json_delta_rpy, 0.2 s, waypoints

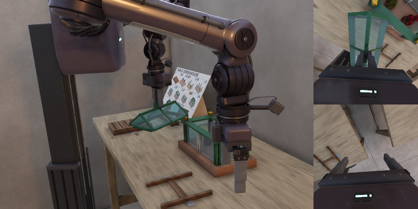R 427 -442 1070, 0 0 -100, 4 -100 0, 110. L 246 90 1088, 0 0 -100, 78 -63 0, 11. Base. Camera 308 -1023 1391, -6 96 -27, 100 4 -7

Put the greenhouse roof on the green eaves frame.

{"right": {"position": {"x": 0.0, "y": 1.4, "z": 2.8}, "rotation": {"roll": -0.1, "pitch": -0.2, "yaw": 0.0}}, "left": {"position": {"x": 46.2, "y": -5.0, "z": 32.4}, "rotation": {"roll": -0.3, "pitch": -0.1, "yaw": 15.1}, "grip": 0.00}}
